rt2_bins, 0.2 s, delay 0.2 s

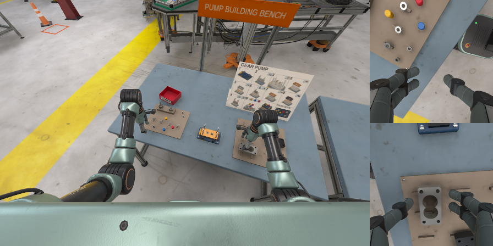R 463 -335 75, 0 0 -100, 94 -33 0, 59, tips 0 -39 146, 12 37 146, -12 37 147. L 535 224 121, 0 1 -100, -98 -19 0, 40, tips 0 29 146, 12 -28 147, -12 -28 147. Base. Head 0 56. Camera 125 -1 777, 55 0 -83, 0 -100 0

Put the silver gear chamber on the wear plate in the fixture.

0 127 124 122 128 128 128 134 128 128 128 128 128 128 128 128 128 128 128 128 128 128 128 174 128 128 128 128 128 128 128 128 128 128 128 128 128 128
